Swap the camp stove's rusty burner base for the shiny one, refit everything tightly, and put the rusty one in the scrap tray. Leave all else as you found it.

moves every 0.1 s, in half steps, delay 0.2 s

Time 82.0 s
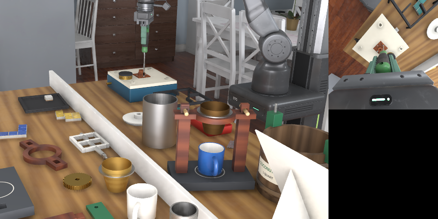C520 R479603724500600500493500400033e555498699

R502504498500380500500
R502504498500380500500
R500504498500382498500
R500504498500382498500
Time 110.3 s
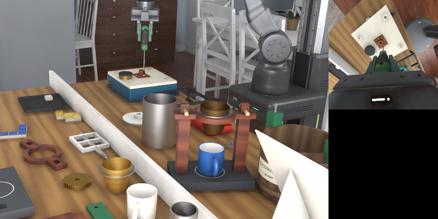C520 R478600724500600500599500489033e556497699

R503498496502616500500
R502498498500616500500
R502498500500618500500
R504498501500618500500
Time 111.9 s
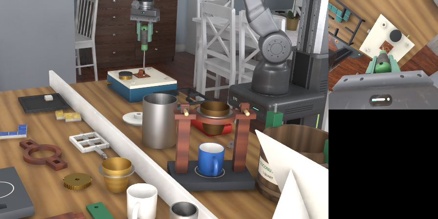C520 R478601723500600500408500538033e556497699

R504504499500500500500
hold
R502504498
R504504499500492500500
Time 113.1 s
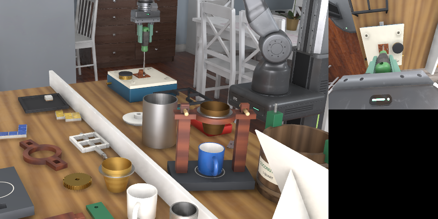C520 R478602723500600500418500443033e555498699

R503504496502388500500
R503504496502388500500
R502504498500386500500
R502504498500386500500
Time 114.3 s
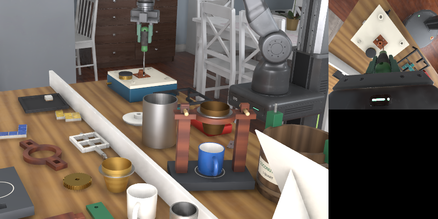C520 R478602723500600500599500484033e555498699

R506504499500386502500
R505502497500388500500
R504494499500400500500
R502486498500414500500
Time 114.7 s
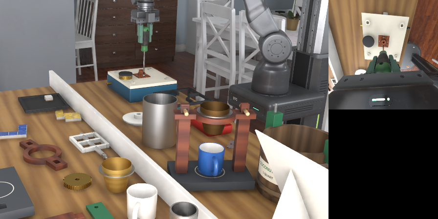C520 R479602724499600500572501570033e556498699

R502486498500448500500
hold
R502498498
hold
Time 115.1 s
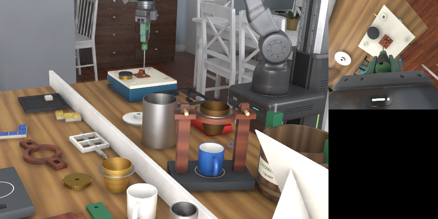C520 R479600723500600500530500595033e556497699

R504496501500502502500
R506486501499518504500
R508474503499536508500
R513470506496556513500
R519472507493572519500
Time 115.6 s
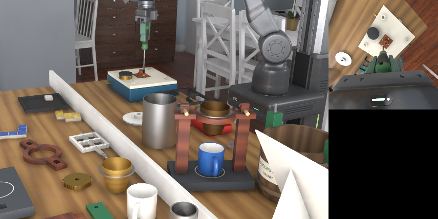C520 R479600723499600500531500595033e558497699

R519478507490582521500
R519484507486586520500
R519490507482586521500
R516490511478584520500
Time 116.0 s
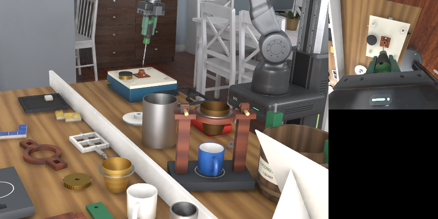C520 R482594725486599499575512565033e567492699

R516494511474584520500
R514496511472584519500
R512500512468582519500
R510502512464582518500
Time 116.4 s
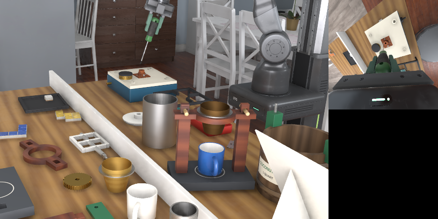C520 R484592727471596497595529513033e577489699

R510506512460580519500
R508506512458578519500
R508510514454576518500
R506512511452574518500
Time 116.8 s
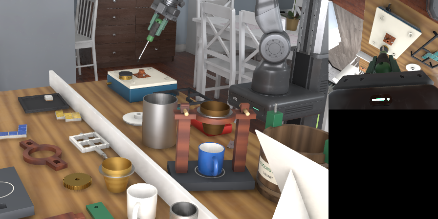C520 R487593730454589496573536442033e583488699

R506514513448572517500
R507518516444568519500
R503518515442566518500
R504522513440564518500
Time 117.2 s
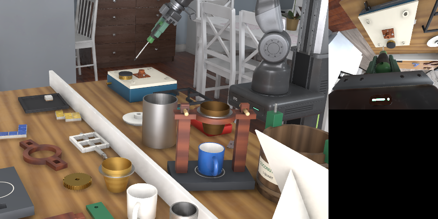C520 R488596733440580496524513404033e585487700

R502524511436562517500
R500522510434560517500
R500524510432556516500
R502528513430552518500
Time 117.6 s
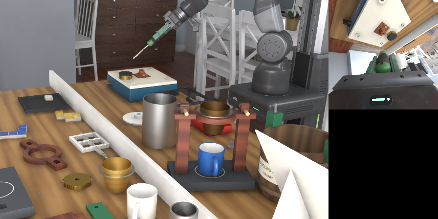C520 R489600736428570495482474405033e582489705

R500530510428550518500
R498530510424548517500
R500534510422544519500
R501536508422542519500
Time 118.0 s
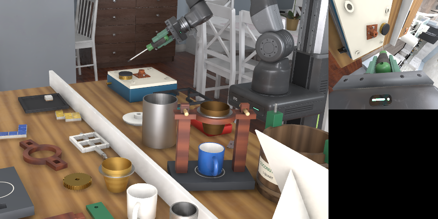C520 R489606739418557494455430445033e575492716

R498534510420538516500
R499534508418534516500
R501540506418530518500
R501542504418528518500
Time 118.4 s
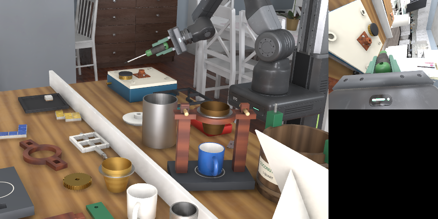C520 R488615742409540493459411518033e565501732

R499540504414524515500
R500540502414520515500
R502538502420516514500
R502536500427512513500
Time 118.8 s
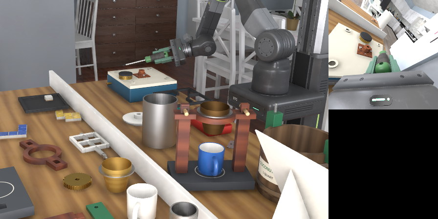C520 R488624744403524493479438575033e555516749

R502532500437508513500
R502526498452506510500
R500520498471504505500
R501518496487502502500
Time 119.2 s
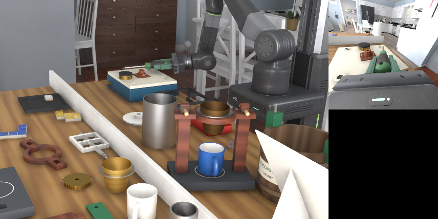C520 R488632744401510493492486599033e547533762

R500512498496500501500
hold
hold
R500500500500500498515
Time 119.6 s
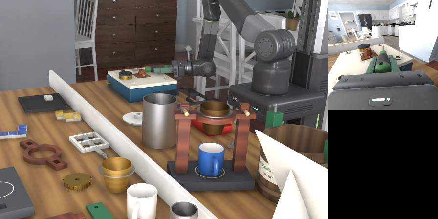C520 R488636744400506493493500600033e544540765

hold
hold
hold
hold
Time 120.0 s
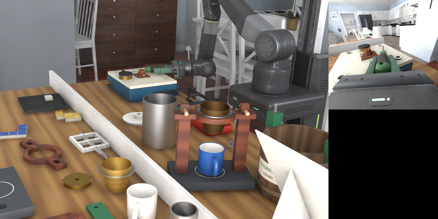C520 R488636744400506493493501600033e545539765

hold
hold
hold
R500500498
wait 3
R513474498
R525450496502500500500
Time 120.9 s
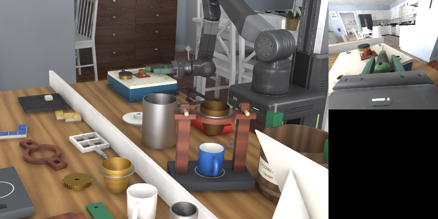C520 R488636744400507493493501600048e545539765

R538434480504494499500
R543436463509486497500
R537456454515474495500
R527482450522464492500
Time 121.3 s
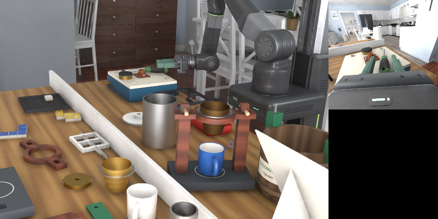C520 R493627743401507492492499600048e551530762

R522496443525460494500
R522502435525458494500
R524502431525456496500
R526502432525456498500
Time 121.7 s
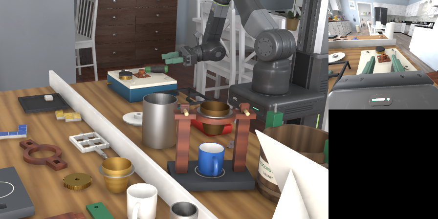C520 R499621734404514474472488595048e557519755

R528502432522454500500
R528502436522454500500
R530502442522456502500
R531500449524456504500
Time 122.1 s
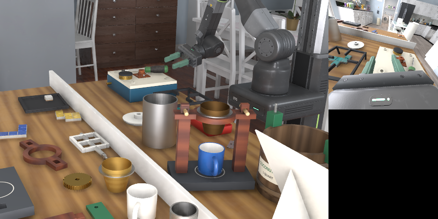C520 R504622719418523448443472578048e556514747

R532502455524454504500
R533502461524454504500
R536502470524454504500
R537502476525452506500
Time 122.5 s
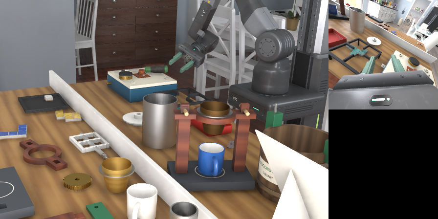C520 R511623706442534426420459544048e554509738

R538502482525452506500
R539502489523454508500
R540502495523452508500
R536502500521452508500
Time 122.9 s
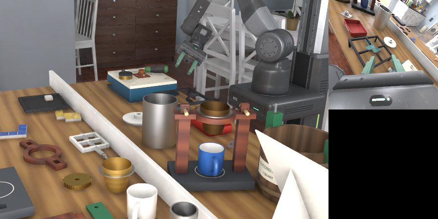C520 R519623701468546417413450506048e554505729

R534504504521452508500
R531504508521450510500
R527502511521448510500
R522502514521448510500
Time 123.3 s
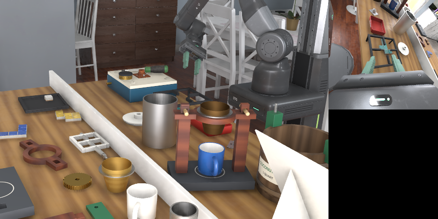C520 R527624701494559419422447467048e555502723

R517502517520448512500
R512502522518448513500
R505502527518448511500
R499502530518448511500
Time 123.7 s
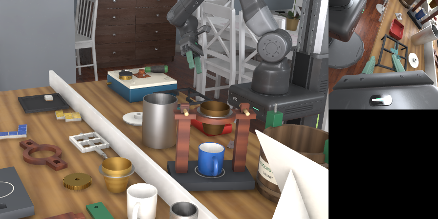C520 R532625705519571432446449433048e555500715

R492502533518448511500
R487500536518448511500
R483500538518448511500
R477500537519448509500
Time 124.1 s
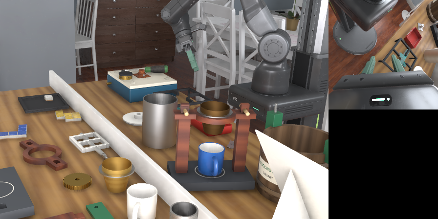C520 R531625712535581453481457412048e554500710

R471500536517446509500
R468500533517444509500
R463500528517446507500
R457500525515446507500
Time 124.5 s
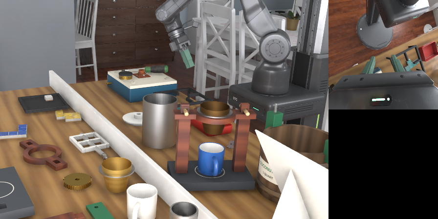C520 R526625720542588479521468407048e552500705

R450498520515444509500
R443498514517444509500
R437498509517446509500
R432498504517446509500
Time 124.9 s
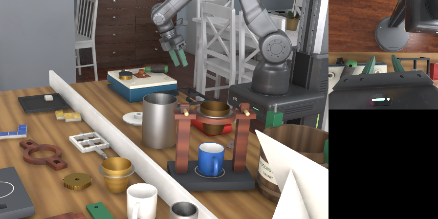C520 R518625725541591504554479419048e549501699

R427496501517446509500
R423496497517446507500
R423496497519448505500
R425496497522448504500
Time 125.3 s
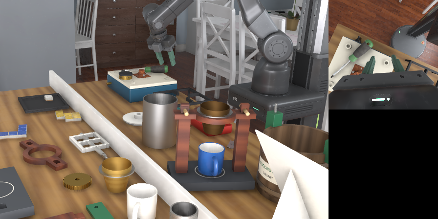C520 R501625727526591533587493450048e546503693

R431496498524450502500
R439500499524454502500
R450516507518464501500
R463534514512478500500
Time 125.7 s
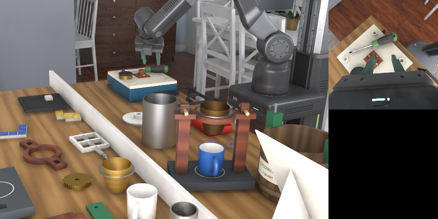C520 R484624726507584553599500487048e541507688

R479540517506490501500
R493536515502498500460
R502520511500500500460
R503506505500500500460
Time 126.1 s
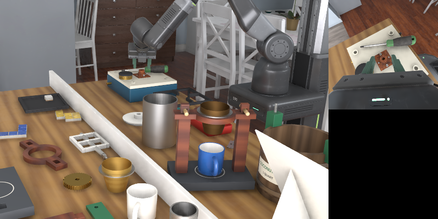C520 R475630729497579562600500506048e534513687

R504498499500500502460
R502498498500500502476
hold
hold
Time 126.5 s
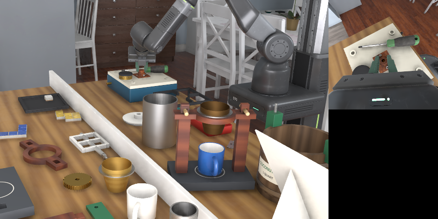C520 R476633730497579562600500506022e532514688

R502494498
R500492498
R500490498
R500492498
R502494498
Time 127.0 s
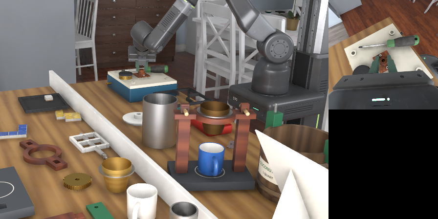C520 R476633730496579562600500506022e532514688

hold
hold
hold
R500470498
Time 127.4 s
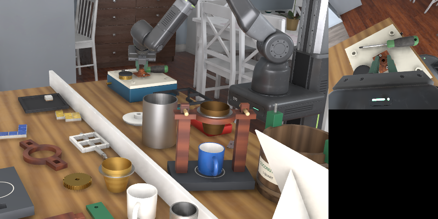C520 R476632730496579562600500506021e533514688

R501444494
R501434470500496500500
R502442441500494500500
R500464409500490500500
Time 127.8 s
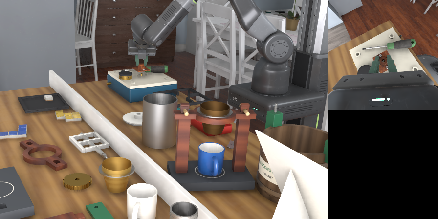C520 R475625729496579561600501506021e536511688

R498486388500488500500
R497502380500488500500
R497512382500488500500
R498526386500488500500
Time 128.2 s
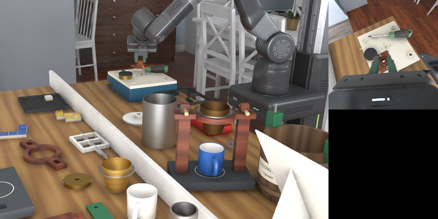C520 R475618712492579561599500513021e543507679

R499542390500488500500
R499558404500488500500
R499572423498490500500
R500578453
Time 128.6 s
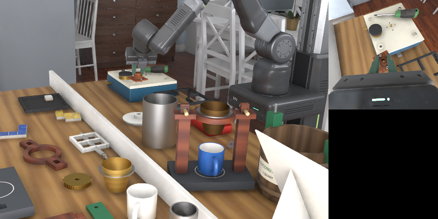C520 R474626684486578561597500523021e542511665

R500576478
R501566494
R502554498
R502542500
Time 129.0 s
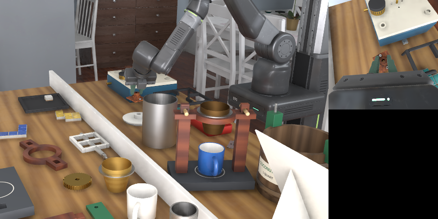C520 R473642675484579560597500526021e535521655

R502530500
R502514502
R502504502
hold
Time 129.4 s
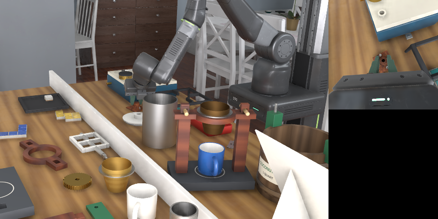C520 R473651674484579560597500526021e530528653

hold
R502498500500500500500
hold
hold
hold
R500500500500500500521
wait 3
R502498502
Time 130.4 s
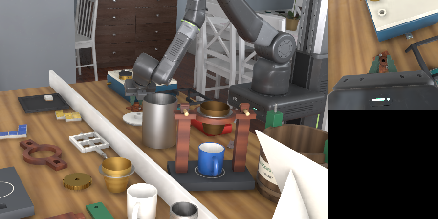C520 R473651674484579560597501526021e530528652

hold
hold
hold
hold
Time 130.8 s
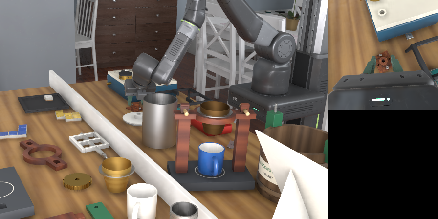C520 R473651674484579560597500526042e530528653

hold
R504498503
hold
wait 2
R503476494
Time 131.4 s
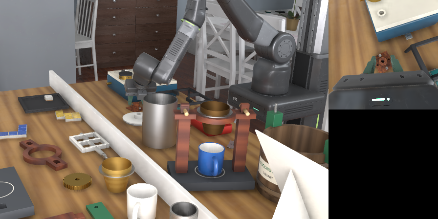C520 R474651675484579560597500526042e530528653

R506452487500498500500
R521434475500496500500
R538430460498490500500
R561446444496478499500
R577470432494466497500
